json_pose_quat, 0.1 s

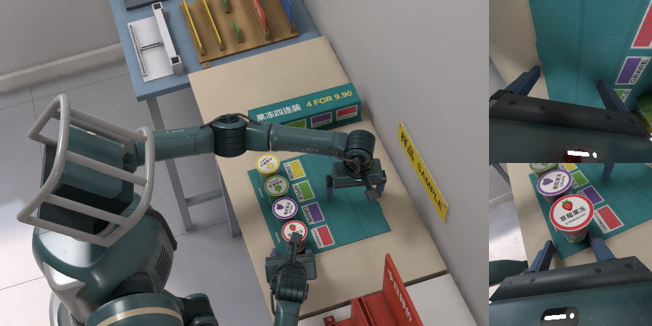R 412 13 17, 23 75 -62, 96 -26 4, 67. L 610 117 15, -2 8 -100, -97 22 4, 109. Base. Camera 195 -874 1594, 10 60 -80, 95 -29 -10
{"right": {"position": [0.412, 0.013, 0.017], "rotation": [0.252, -0.710, -0.553, -0.356], "gripper": 0.067}, "left": {"position": [0.610, 0.117, 0.015], "rotation": [0.015, -0.624, 0.780, 0.038], "gripper": 0.109}, "base": [0.000, 0.000, 0.000]}

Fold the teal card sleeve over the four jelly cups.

{"right": {"position": [0.413, 0.014, 0.009], "rotation": [0.252, -0.716, -0.552, -0.346]}, "left": {"position": [0.609, 0.119, 0.013], "rotation": [0.011, -0.624, 0.780, 0.044], "gripper": 0.110}}
